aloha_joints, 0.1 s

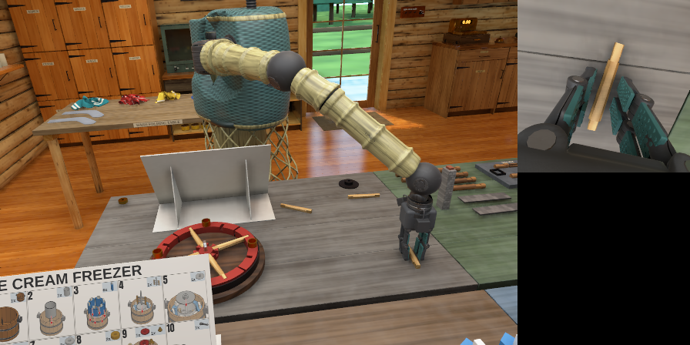R joints 94 1 32 47 -40 -55 61, 967 -48 19, 0 0 -100, 56 83 0, 30. Torso joints 745. Base. Camera 1482 -850 696, -78 46 -43, 53 85 -5
[1.643, 0.021, 0.556, 0.823, -0.695, -0.964, 1.068, 0.27, 0.745, 0.000, 0.000, 0.000]

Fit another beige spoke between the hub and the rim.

[1.644, 0.023, 0.555, 0.827, -0.696, -0.962, 1.069, 0.09, 0.745, 0.000, 0.000, 0.000]
